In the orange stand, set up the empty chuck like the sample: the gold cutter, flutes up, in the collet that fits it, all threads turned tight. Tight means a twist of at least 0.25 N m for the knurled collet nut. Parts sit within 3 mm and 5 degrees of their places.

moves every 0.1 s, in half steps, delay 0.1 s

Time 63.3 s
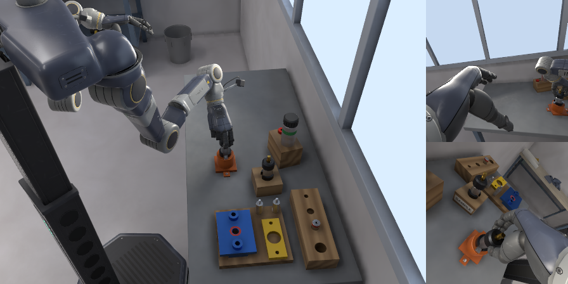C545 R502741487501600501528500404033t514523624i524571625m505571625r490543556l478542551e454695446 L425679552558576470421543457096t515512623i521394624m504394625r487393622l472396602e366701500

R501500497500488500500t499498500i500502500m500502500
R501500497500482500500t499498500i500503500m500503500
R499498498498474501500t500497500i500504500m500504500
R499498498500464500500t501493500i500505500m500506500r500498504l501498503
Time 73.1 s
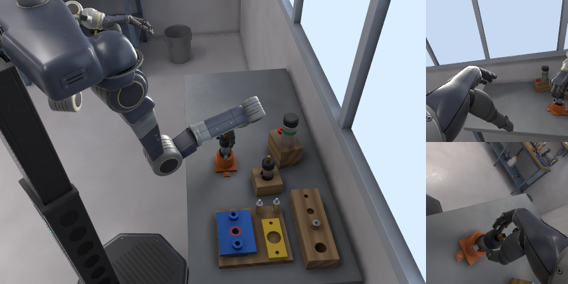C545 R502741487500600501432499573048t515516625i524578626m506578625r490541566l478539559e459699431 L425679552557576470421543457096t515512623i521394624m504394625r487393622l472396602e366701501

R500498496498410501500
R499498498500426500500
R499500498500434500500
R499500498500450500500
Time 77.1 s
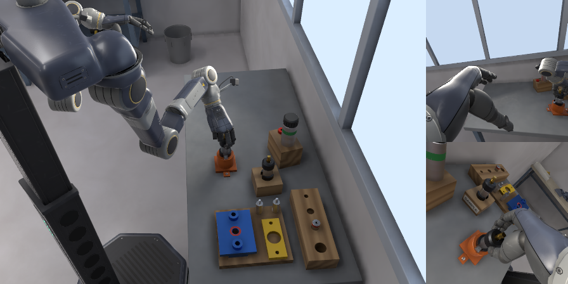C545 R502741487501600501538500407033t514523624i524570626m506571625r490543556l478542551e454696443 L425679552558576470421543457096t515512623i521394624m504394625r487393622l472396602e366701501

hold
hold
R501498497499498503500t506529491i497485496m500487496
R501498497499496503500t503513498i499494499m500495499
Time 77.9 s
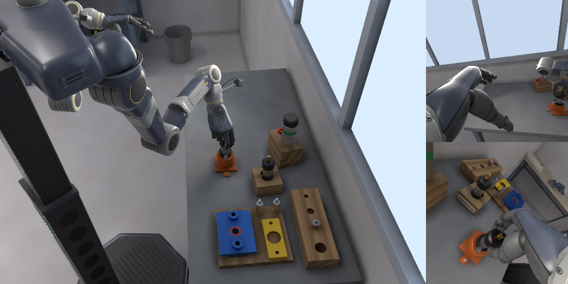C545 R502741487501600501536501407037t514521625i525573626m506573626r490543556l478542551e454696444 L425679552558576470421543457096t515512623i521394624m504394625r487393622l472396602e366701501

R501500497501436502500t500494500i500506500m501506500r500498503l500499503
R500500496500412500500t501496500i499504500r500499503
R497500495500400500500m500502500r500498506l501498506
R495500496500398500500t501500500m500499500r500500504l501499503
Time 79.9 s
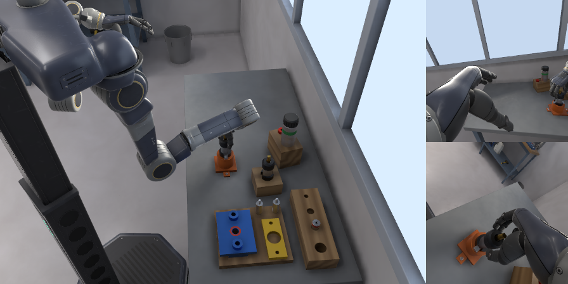C545 R502741487501600501447500585048t515515625i524578626m506578626r490540566l479540559e454700428 L425679552557576470421543457096t515512623i521394624m504394625r487393622l472396602e366701501

R500498496498398501500
R498498497498398501500
R498500497499398498500
R499498498500428500500
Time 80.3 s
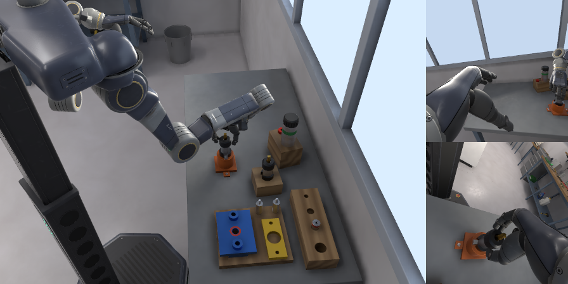C545 R502741487500600501403500523048t515515625i524578626m506578626r490540566l479540559e470693438 L425679552557576470421543457096t515512623i521394624m504394625r487393622l472396602e366701500

R499498498500472500500
hold
R498500497500500500500
hold
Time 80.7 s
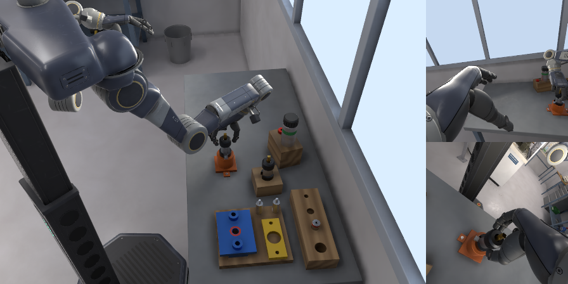C545 R502741487500600500400500491048t515515625i524578626m506578626r490540566l479540559e474690441 L425679552557576470421543457096t515512623i521394624m504394625r487393622l472396602e366701500

Rt500502500i500497500m500498500
R500498500500502500500t500510500i500489500m500489500
R500498500500504500500t500512500i500488500m500488500
R499498498500508500500t500507499i500496499m500496499
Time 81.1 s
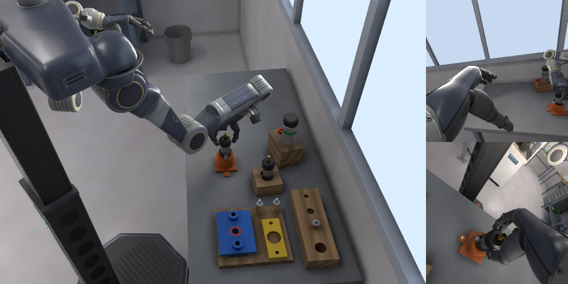C545 R502741486500600500400500491041t515518625i524574626m506574626r490540566l479540559e474690441 L425679552557576470421543457096t515512623i521394624m504394625r487393622l472396602e366701500

R499500498502512499500t502522494i498490497m500492496r500500498l500500498
R499500498502520499500t504537486i497482494m499484492r500500497
R499498498500530500500t505543482i497478493m499480491r500500497l501500497
R499498498500546500500r500500497
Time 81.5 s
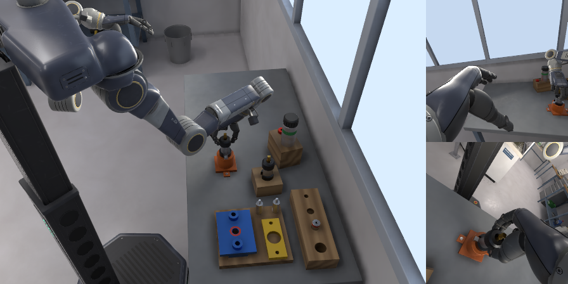C545 R502741487500600501400500501034t515522624i524571626m506571625r490540564l479540558e473691440 L425679552557576470421543457096t515512623i521394624m504394625r487393622l472396602e366701500

R497498499500562500500t506542481i497475492m499478491r500500497l501501498
R497498499500580500500r500500497l500500498
R497498499500592500500t505541483i498476493m500479492r500500497l500500498
R497498499500598500500t504539484i498477493m501481493l500500498
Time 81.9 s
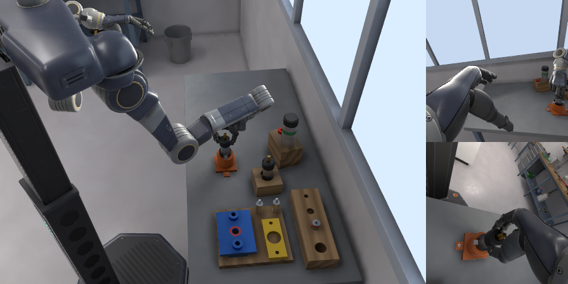C545 R502741486500600500411500546033t515523624i523571626m505570625r490540561l479540555e466695436 L425679552557576470421543457096t515512623i521394624m504394625r487393622l472396602e366701500

R497500499500600500500t504538485i498478493m501482493r500501497l500501498
R497500499502600499500t504535487i497481494m499483494l500501498
R497500499502600499500t504532489i498482495m499485494
R497500499500600500500t503530490i498484495m499486495r500501499l500501499
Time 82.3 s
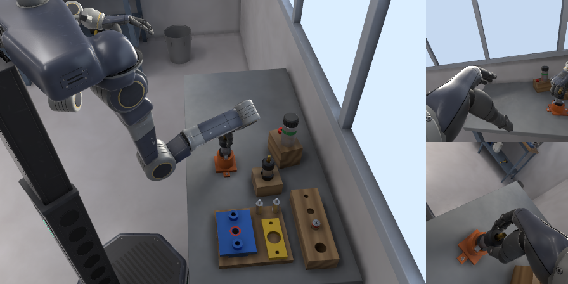C545 R502741486500600500466500594033t515523624i524571626m507571625r490541557l478541552e450701425 L425679552557576470421543457096t515512623i521394624m504394625r487393622l472396602e366701500

R497500499500598500500t503529491i498484496
R497500499500592500500t503528491m500487495r500501499
R500500500500586500500t504532489i497483495m500485494r500501499
R500500500502582499500t505533488i497482495m500484494
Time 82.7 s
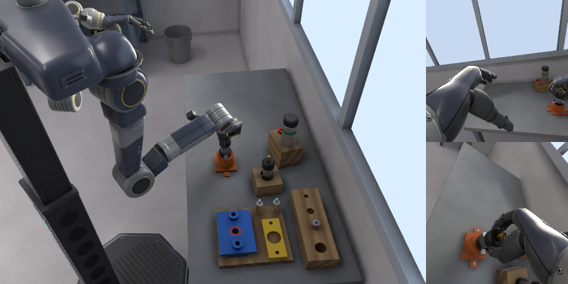C545 R502741486499600500538500592034t514522624i524571626m506571625r490542557l478542551e437702412 L425679552557576470421543457096t515512623i521394624m504394625r487393622l472396602e366701501

R498498501501580497500t505536487i497481494m499483494r499501499
R498498501500580500500t505537486i498480494
R500500500500586500500t505538485m499482493
R500500500500592500500
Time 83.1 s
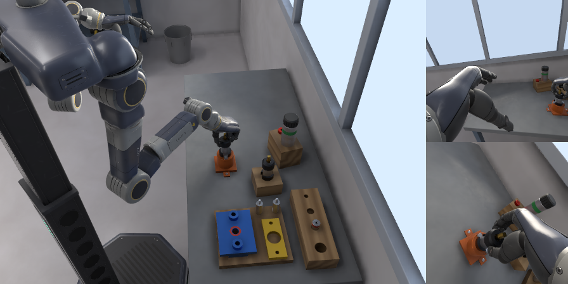C545 R502742486500600500584500554033t514522624i524571625m506570625r490543556l478542551e436701408 L425679552557576470421543457096t515512623i521394624m504394625r487393622l472396602e366701501

R500500500500596500500i497480494
R500500500498600501500t506537486
R500498500498580501500
R500498500497538499500t506536486i497481494m500483493
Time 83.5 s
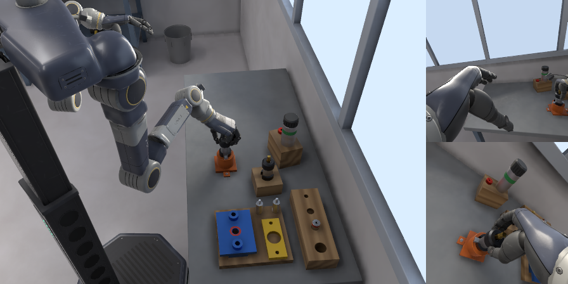C545 R502742486500600501599500485033t514522624i524570625m506570625r490543556l478542551e444702418 L425679552558576470421543457096t515512623i521394624m504394625r487393622l472396602e366701501

R499498498498510501500
R501498497t508535487i497482495m500484494
hold
hold
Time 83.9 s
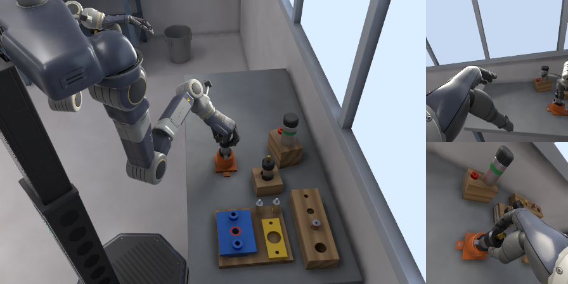C545 R502742487500600501595500469033t513522624i524570625m507571625r490543556l478542551e446702422 L425679552557576470421543457096t515512623i521394624m504394625r487393622l472396602e366701501

R500498500500518500500
R500498500500536500500
R500498500500542500500
R499498498500542500500
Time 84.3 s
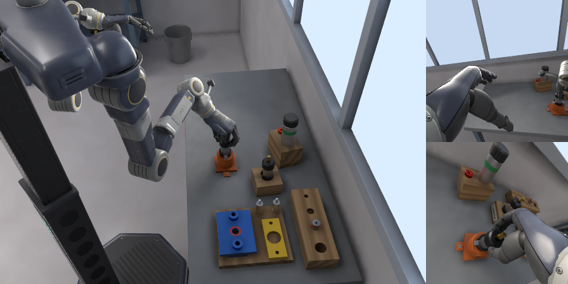C545 R502742487500600501590500457033t513522624i524570626m507571625r490543556l478542551e448701426 L425679552558576470421543457096t515512623i521394624m504394625r487393622l472396602e366701501

R499498498498542501500t510535488
R501498497498544501500m498483494
R500498496500544500500t512535488
R498498497501544502500i498484495
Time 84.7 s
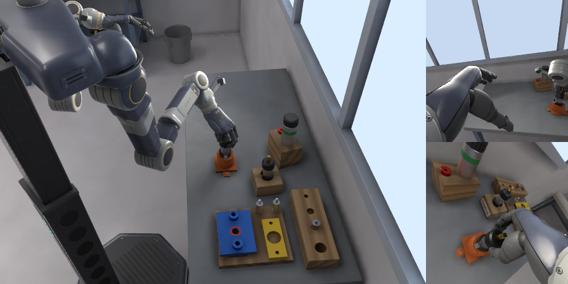C545 R502742487500600500573500431033t512522624i524569625m507572625r490543556l478542551e451699434 L425679552557576470421543457096t515512623i521394624m504394625r487393622l472396602e366701501

R497498495501542502500
R495498496498542501500t512533488
R495498496498544501500
R495498496501542502500
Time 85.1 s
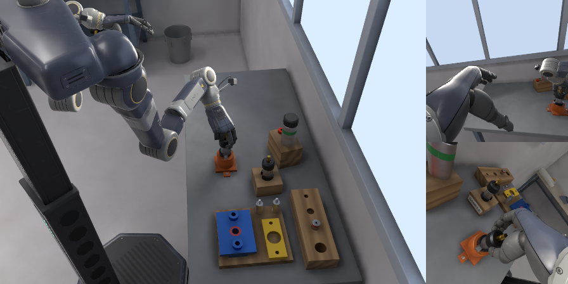C545 R503742487500600500548500412033t512523624i525568625m506572626r490543556l478542551e453697441 L425679552557576470421543457096t515512623i521394624m504394625r487393622l472396602e366701500

R497498495501532502500
R497498495500522500500t515532489e498490524
R495498496500518500500
R495498496500518500500e492490523
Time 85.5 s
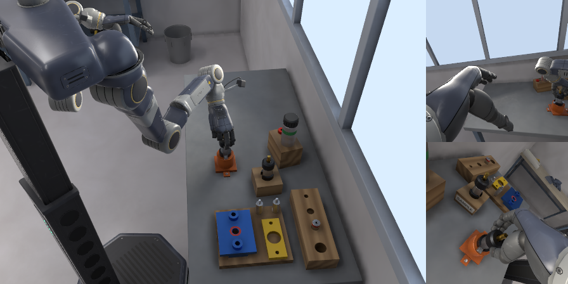C545 R503742487500600500528500404032t509523624i526568625m505572626r490543556l478542551e454695447 L425679552557576470421543457096t515512623i521394624m504394625r487393622l472396602e366701500

R495498496499518503500t518532489i495486496
R495498496501518502500e492490523
R499498498500496500500t519532489e501502497
Ri495485495e506504490
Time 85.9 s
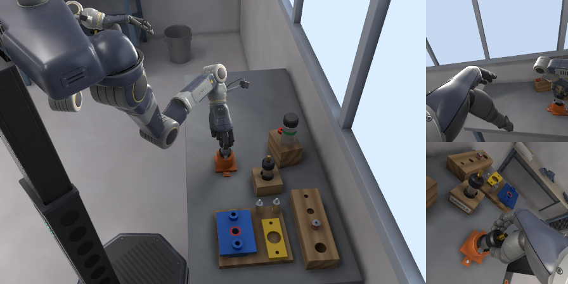C545 R503742487500600501517501402032t510523624i526568625m506572626r490543556l478542551e452693450 L425679552557576470421543457096t515512623i521394624m504394625r487393622l472396602e366701500

hold
hold
hold
Rt518534487i496483495
hold
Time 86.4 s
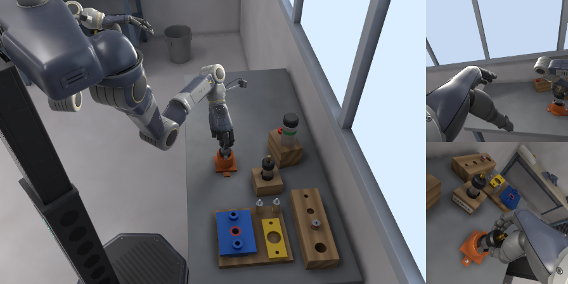C545 R503742487501600500523500403033t512523624i525569625m505572626r490543556l478542551e453694449 L425679552557576470421543457096t515512623i521394624m504394625r487393622l472396602e366701500

hold
hold
R496500497500504500500t509531488m501481493
Rt495519493
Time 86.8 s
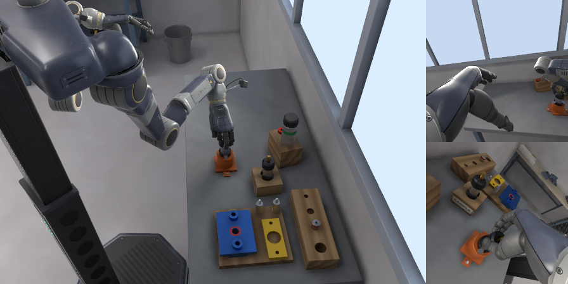C545 R503742486501600500522500403011t533540619i523564624m504569625r490543556l478542551e453694449 L425679552557576470421543457096t515512623i521394624m504394625r487393622l472396602e366701500

Rt485505500i500493498m501489496
Rt490501501i500496499m500492497
R491496505t489487507i501510503m501505501r500499502l501499502
R490496503t487464509i502532504m501526503r500498506l501497504
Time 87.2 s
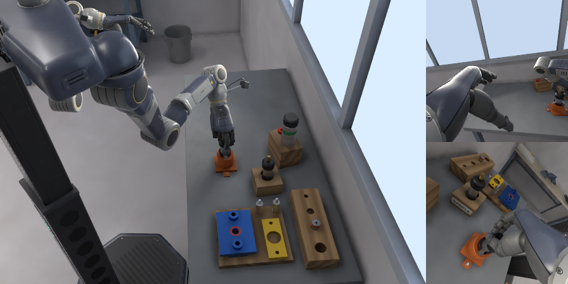C545 R504742486501600500521500402007t532543618i523562624m505568625r490543556l478542551e453694449 L426679552557576470421543457096t515512623i521394624m504394625r487393622l472396602e366701500

R490494503t486447505i502539501m501537501r500498509l501498507
R491488500t486452497i500528497e489496509
R500468500t492474494i499514496m500515497r500500504l500500503e464490527
R501454497502498499500t496492498i499507498r500500502l500500502e451486534
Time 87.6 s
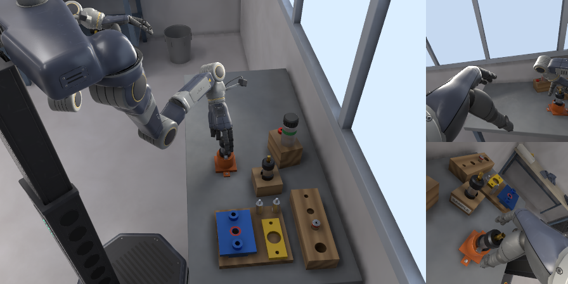C545 R502739487501600500522500402096t517491624i524599626m506604626r490540565l479539558e452693450 L425679552558576470421543457096t515512623i521394624m504394625r487393622l472396602e366701500

R493446492504492495500e448492518
R488446486507484492500e451504495
R485454481508478486500e456516470
R482462476509474483500e461522451
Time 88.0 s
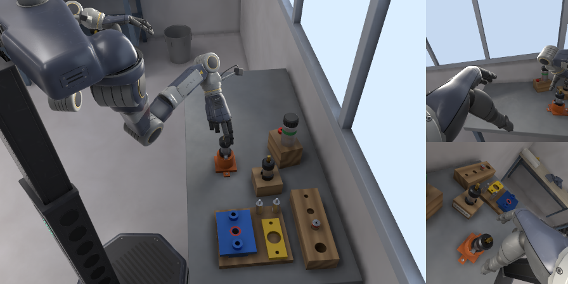C545 R501728486505600505530503405096t515487623i524605625m506606625r490540566l479539560e441692453 L425679552557576470421543457096t515512623i521394624m504394625r487393622l472396602e366701500

R482466476511472483500e469524440
R485466477512470484500
R484468479510472485500
R485472481508476486500
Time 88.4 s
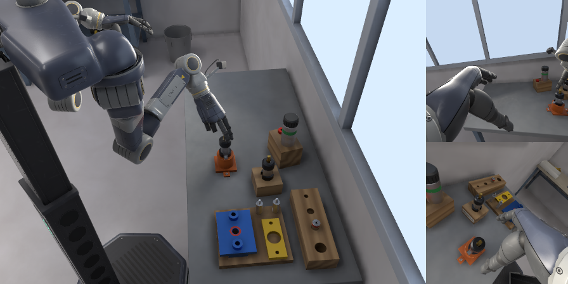C545 R498720481516598515550506414096t515487623i524605625m506607625r490540566l479539560e434698440 L425679552558576470421543457096t515512623i521394624m504394625r487393622l472396602e366701500

R489478485508482489500
R492484490506486494500
R494492494
hold
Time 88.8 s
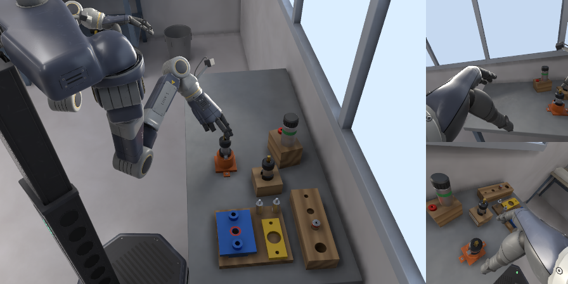C545 R496715479520595523562506422096t515487623i524605625m506607625r490540566l479539560e436701428 L425679552557576470421543457096t515512623i521394624m504394625r487393622l472396602e366701500

hold
hold
hold
hold
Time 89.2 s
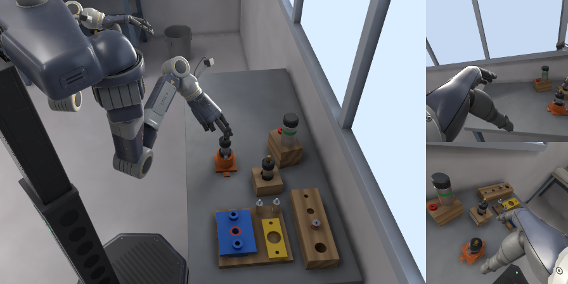C545 R496716479519595522562506421096t515487623i524605625m506607625r490540566l479539560e436701428 L425679552557576470421543457096t515512623i521394624m504394625r487393622l472396602e366701500

hold
hold
hold
hold
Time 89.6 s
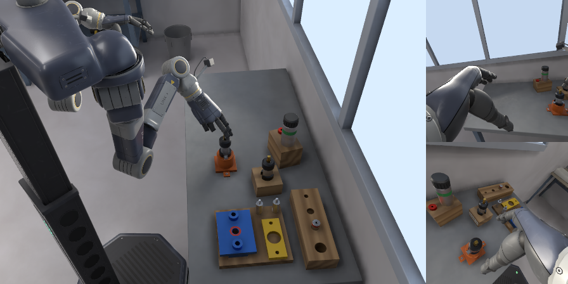C545 R496716479519596522562506421096t515487623i524605625m506607625r490540566l479539560e436701428 L425679552558576470421543457096t515512623i521394624m504394625r487393622l472396602e366701500

hold
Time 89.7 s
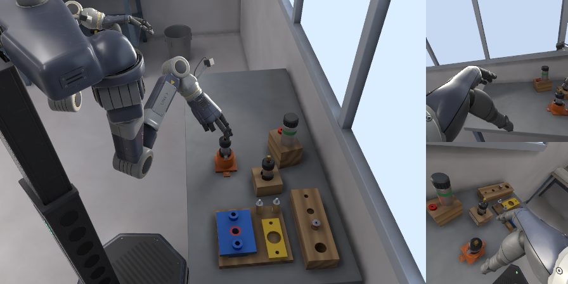C545 R496716479519596522562506421096t515487623i524605625m506607625r490540566l479539560e436701428 L425679552558576470421543457096t515512623i521394624m504394625r487393622l472396602e366701500

hold
hold
hold
hold
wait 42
done
